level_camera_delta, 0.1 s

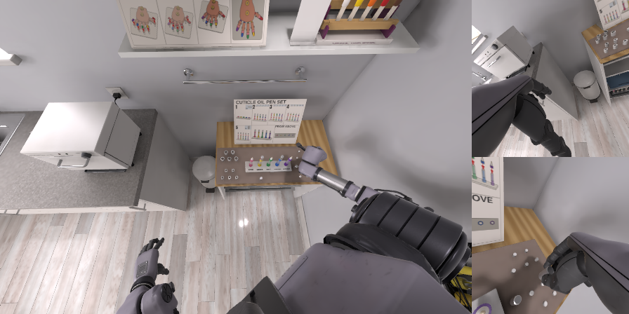R 418 822 352, 0 100 0, 85 0 53, 9, tips 15 34 124, 21 59 126, 5 57 125, -12 41 57, -28 40 51. L -290 731 -113, 0 100 0, 41 0 -91, 96, tips 15 12 123, 26 -105 124, 5 -106 125, -16 -106 122, -40 -102 103. Base. Camera 960, 0 92 40, 100 0 0

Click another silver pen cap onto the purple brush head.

R454475503500500500491t502516495i499491497m500494497r500502499l500501500 L500500500t500500500m500500500 B500500500
